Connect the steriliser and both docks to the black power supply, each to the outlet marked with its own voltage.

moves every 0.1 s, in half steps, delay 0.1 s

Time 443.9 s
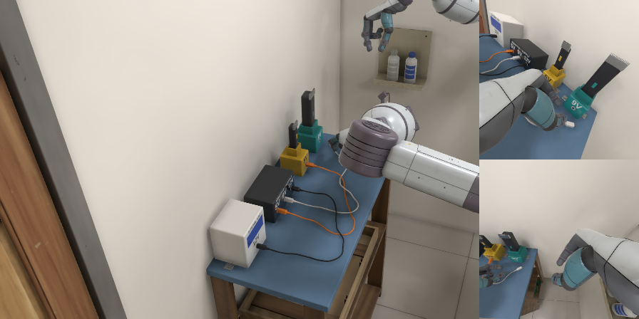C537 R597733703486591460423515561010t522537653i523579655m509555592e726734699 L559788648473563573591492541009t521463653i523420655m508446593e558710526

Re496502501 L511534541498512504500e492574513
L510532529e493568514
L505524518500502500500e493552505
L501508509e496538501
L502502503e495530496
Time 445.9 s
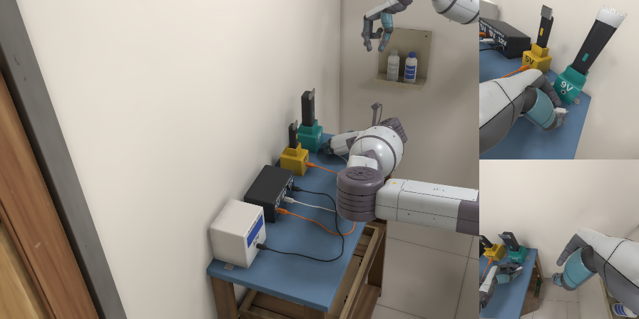C537 R597732702486591460423515561010t522537653i523579655m509555592e725734699 L555802660476562575594494534009t521463653i524421654m508446593e555744527

Li499499501
hold
Lt500496499i500502499m500500498
L499508503t500499500i500501500m500499500
L499506503t500496500i500504500
L501504502i500502501m500500501
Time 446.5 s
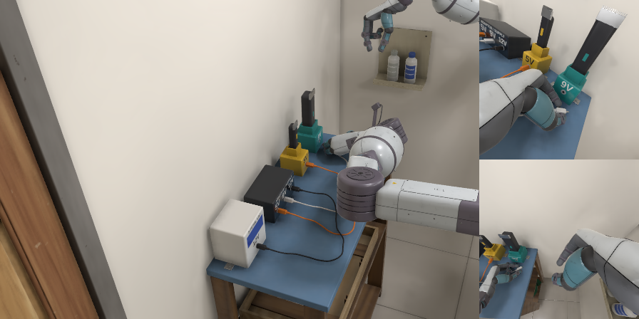C537 R597733702486591460423515561010t522537653i523579655m509555592e725734699 L555802660476562575594494535007t522461653i524423654m508445592e555744527

Lt500497500i500504500
Lt500497500i500505500
Lt499497500i500505500
Lt499497500i500505500
L501500502t500496499i501506498m500500499
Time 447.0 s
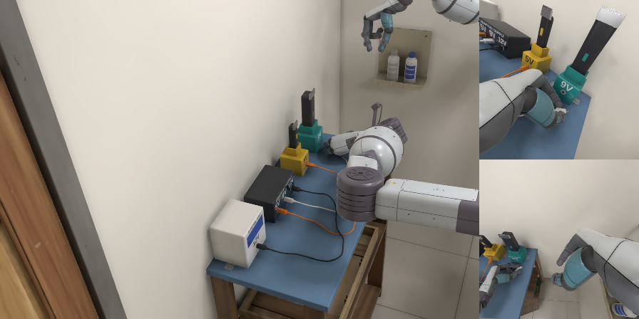C537 R597733703486591460423515561010t522537653i523579655m509555592e725734699 L555802660476562575594494535001t522458653i524426655m508446593e555744527

L501494502t501489496i502512495m500501496
L501484502t502483494i503517493
L500474500t501489496i501510496m500500496
L500474500t501494498i501505498m500500496
L500478500m500500496
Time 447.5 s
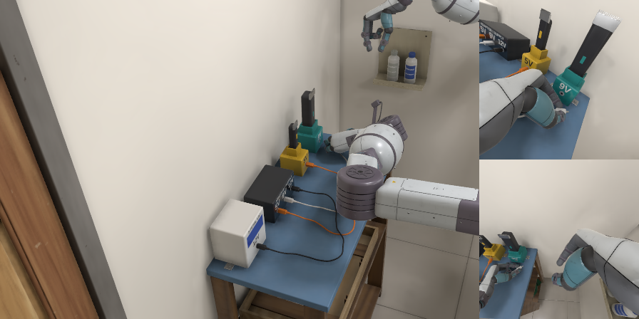C537 R597733703486591460423515561010t522537653i523579655m509555592e725734699 L555798661476562575594494534000t521457653i524429654m508446588e555742526

L500488500m500500496
Lm500500496
hold
Lm500500496
L500498500t501493498i501507498
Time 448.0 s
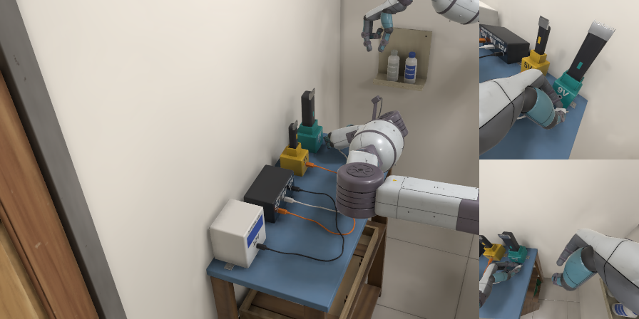C537 R597733703486591460423515561010t522537653i523579655m509555592e725734699 L555796661477562575594494534000t522457652i524428654m509446583e555741526

L502486499502498499500m500499497
L502470499503492498500t501492498i501508498
L503458498504482495500m500499499e505504511
L506454498504476492500e510510522
L511468495506470491500i501509497
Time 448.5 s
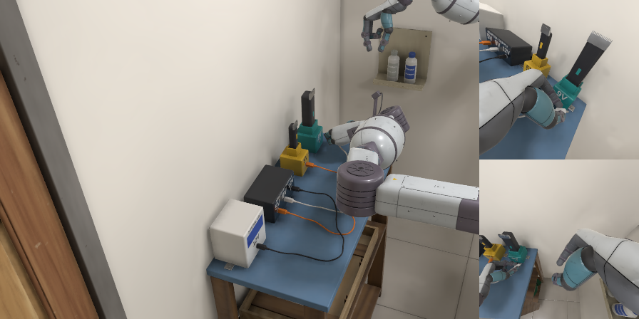C537 R597733703486591460423515561010t522537653i523579655m509555592e725734699 L556790660472561574590490542000t522457653i524428655m509445579e556741528

L513482494508466490500t502489497i502511497
L513496491508464490500t502487496i502513496
L513500491508464490500t502485495i502515495
L513506491508466490500t502483494i502516493
L513506491508466490500t502481494i503518493e520510537
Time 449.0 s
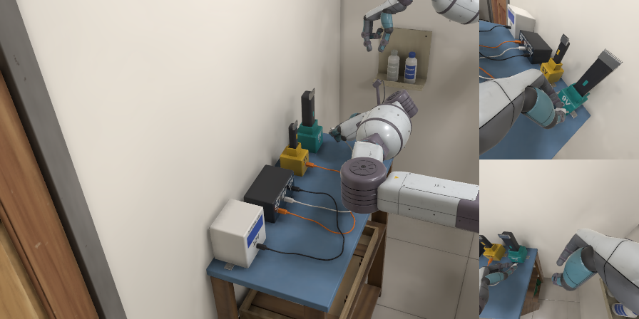C537 R597733703487591460423515561010t522537653i523579655m509555592e725734699 L558786658458560569575480563000t522456652i524429655m509445579e559745536

L515508490508464490500e520492537
L513508491508464490500t503483494i503516494e520480537
L514510493507466488500t503482493i503518493e520480537
L512512492507466488500e520486533
L510512493507466488500t503482494e519500528
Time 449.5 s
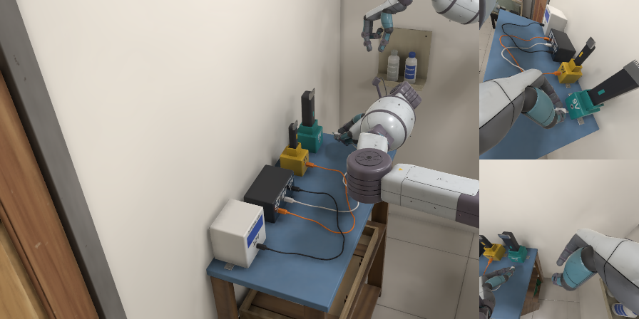C537 R597733703487591460423515561010t522537653i523579655m509555592e725734699 L561789655443560556547467582000t521456652i524429654m509445579e565743546

L507514493507466488500e518502526
L502520496506470491500t502488497i502513496e516498523
L492524503505478494500t502490497i502510497e512502518
L484524508502488496500t502493498i501507498
L478522510501496497500
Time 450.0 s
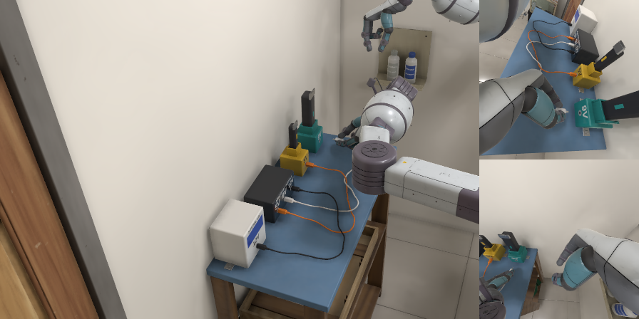C537 R597733703486591460423515561010t522537653i523579655m509555592e725734699 L561793653435561545523460588000t521456653i524428655m509445579e568743551

L480512509
L485504506
L492498503
hold
L498500501
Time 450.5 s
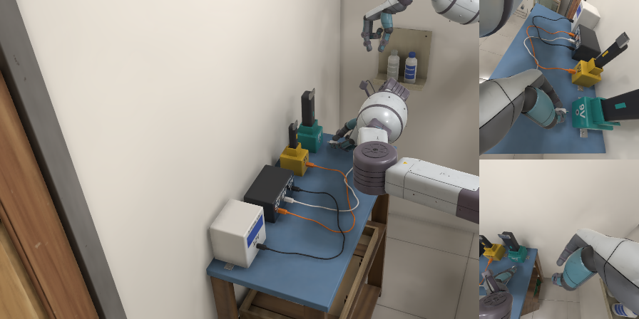C537 R597733703486591460423515561010t522537653i523579655m509555592e725735699 L557796655435562544521459589000t522457653i524428655m509445579e569745552

hold
hold
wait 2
L496500501
L489498502500502500500
L482498502500504500500
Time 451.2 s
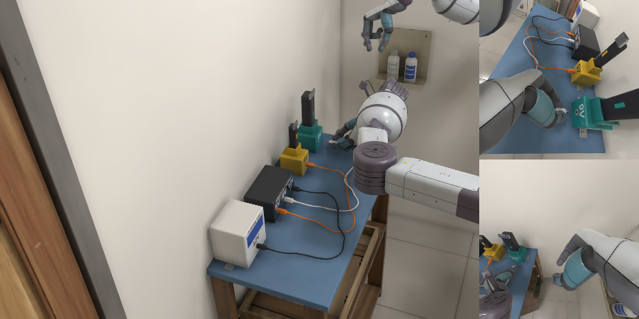C537 R597733703486591460423515561010t522537653i523579655m509555592e725735699 L557796655435562544521459589000t522457653i524428655m509445579e569745552

L481498504500506500500
L481498504
L486498505
L491500504501502502500
L493502505
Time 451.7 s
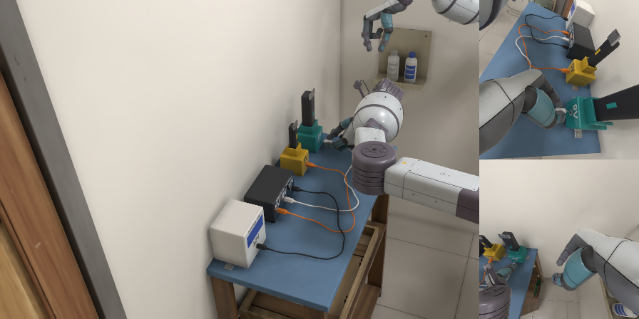C537 R597733703486591460423515561010t522537653i523579655m509555592e725735699 L552795657436562546524459588000t522457653i524428655m509445579e568743551

L494500502
L495500503
L494500502
L493500505
L492500503
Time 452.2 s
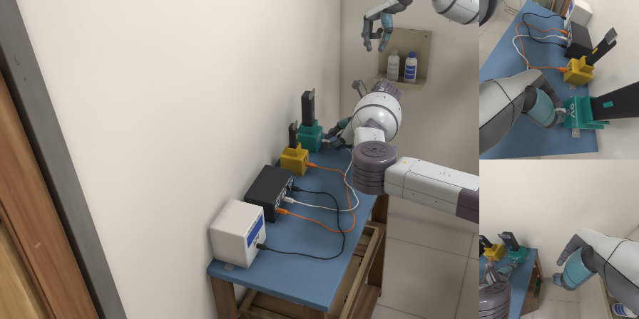C537 R597733703486591460423515561010t522537653i523579655m509555592e725735699 L551795657436561547525459588000t522457653i524428655m509445579e568743551

L493502505
L493502505t502490497i502510497
L492502506t502488497i502512496
L490502507t502487496i502514495
L490504507t503485495i503516494
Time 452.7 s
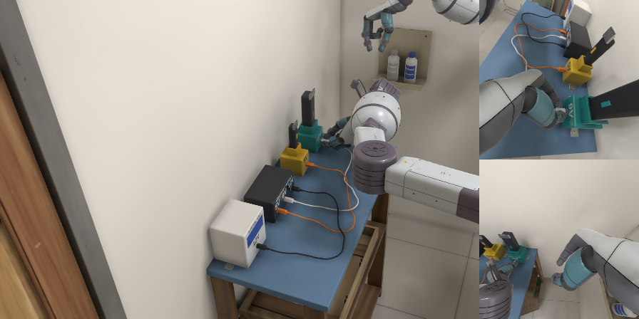C537 R597733702486591460423515561010t522537653i523579655m509555592e725735699 L550795658436561547525459588000t521456652i524428655m509445579e568743551

L488504508t503483494i503518493
L488504508t504483494i504519493
hold
L493504505
hold
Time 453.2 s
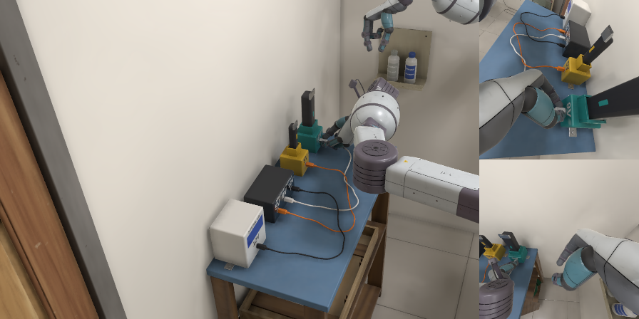C537 R597733702486591460423515561010t522537653i523579655m509555592e725735699 L549795659436561547525459588000t522455652i526428655m509445579e569743552

hold
L497502502
L500502500
L502502499
L503502498
Lt502486496i500517494
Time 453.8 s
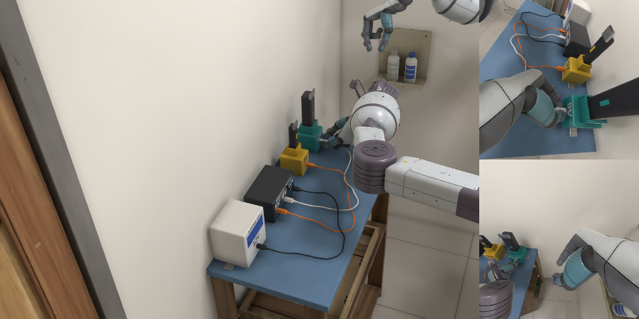C537 R597733703487591460423515561010t522537653i523579655m509555592e725735699 L549796658436561547525459588000t523455652i527428655m509445579e568743551

L503500501t502492498i499510497m500499499
Lt502489497i500512496
Lt503487496i502514495
Lt502489496i502511496
Lt501496499i501504499
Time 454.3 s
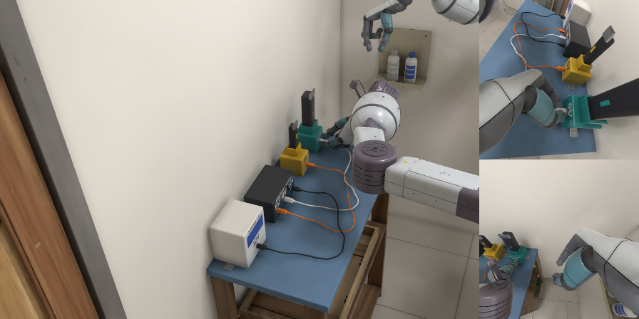C537 R597733703487591460423515561010t522537653i523579655m509555592e725735699 L549796658436561547525459588000t522456653i524428655m509444578e569743551

L501500502t500501500i500499500
hold
Lt500501500i500499500
L500502500t500501500
Lt500503500i499498500
Lt500505500i499495499m500500502
Li499494499m500502508
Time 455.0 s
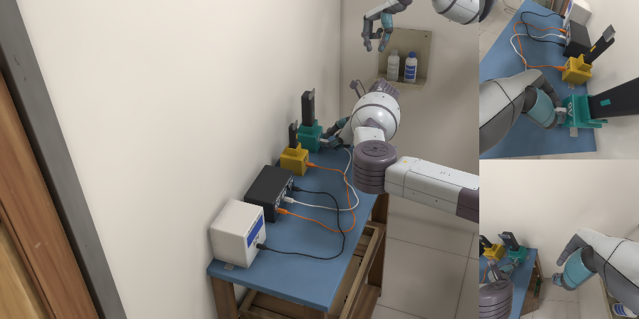C537 R597733703486591460423515561010t522537653i523579655m509555592e725735699 L549796658436561547525459588006t522460653i524424655m509444578e569743551

Lt499503500i499496500m500502510
Li500499501m500501505
Lm500502505
L502498499i500501500m500501504
L503494498m500501504
L509490496m500499503
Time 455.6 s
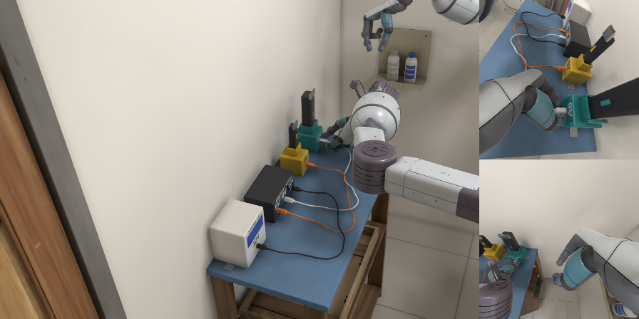C537 R597733703486591460423515561010t522537653i523579655m509555592e725735699 L549796658436561547525459588009t521463653i523420655m509447589e569743551

L524478489
L538462481m500499502
L554446473
L564436466e494442492
L567434457e494414485
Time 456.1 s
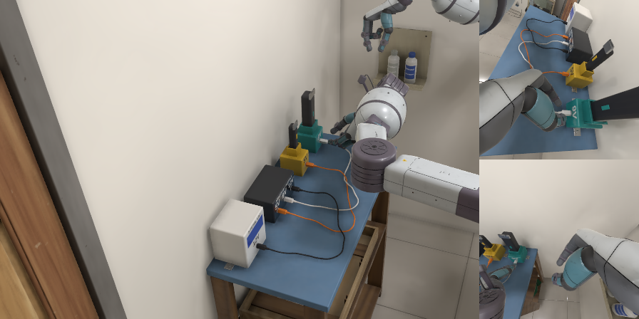C537 R597733703486591460423515561010t522537653i523579655m509555592e725735699 L559787654436561547525459587009t521463653i523420655m509446593e567736549

L563432447e496404483
L558434439e496398473
Re498502501 L551440436e500400471
L537446448e505408475
L529468461e502448482
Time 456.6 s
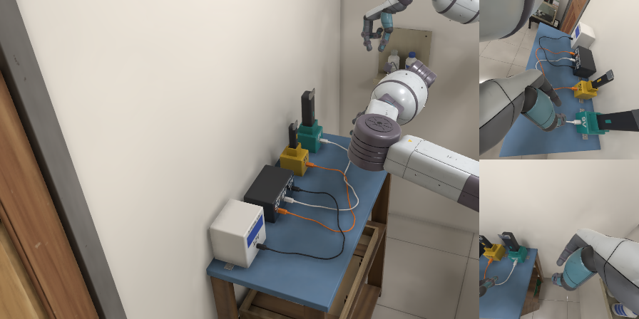C537 R597733703487591460423515561010t522537653i523579655m509555592e725735699 L574770639436560548526459587009t521463653i523420655m509446593e566712543

L517476479e501470487
L510490486
L504494495
hold
hold
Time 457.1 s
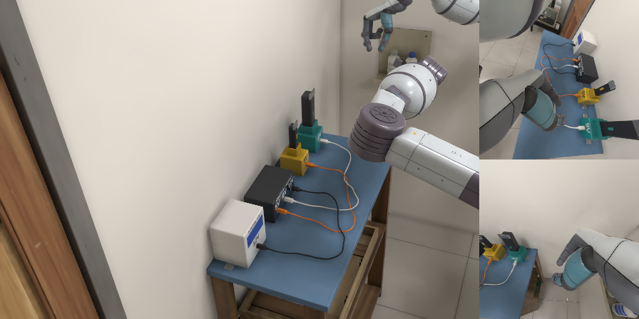C537 R597733703486591460423515561010t522537653i523579655m509555592e725735699 L577766634436561547525459588009t521463653i523420655m509446593e566707541

hold
hold
hold
hold
hold
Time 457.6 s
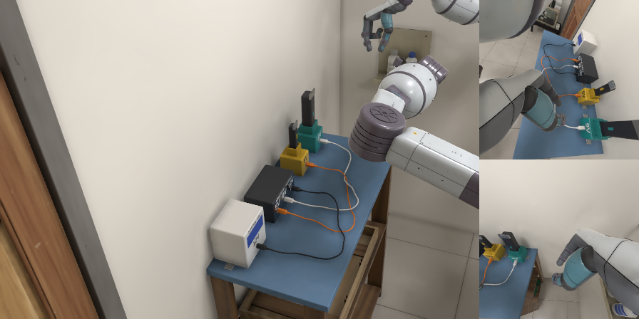C537 R597733703486591460423515561010t522537653i523579655m509555592e725735699 L577766635436561547525459588009t521463653i523420655m509446593e566707541

hold
hold
hold
hold
hold
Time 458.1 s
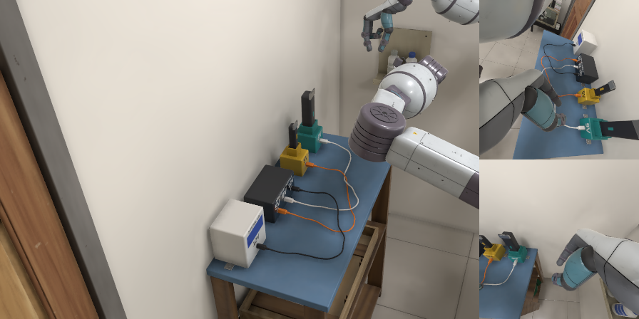C537 R597733703486591460423515561010t522537653i523579655m509555592e725735699 L578766635436561547525459588009t521463653i523420655m509446593e566708541

done
